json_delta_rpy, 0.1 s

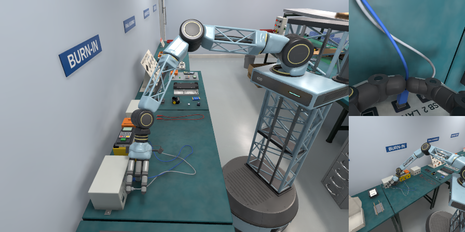R 899 29 41, 28 41 -87, 31 82 48, 0, tips 0 -14 159, 30 95 176, 0 8 160, -30 95 176. Base. Camera 990 620 756, -35 -76 -55, -90 43 -2

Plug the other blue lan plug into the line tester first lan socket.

{"arm": {"position": {"x": 1.8, "y": -0.9, "z": 0.1}}}
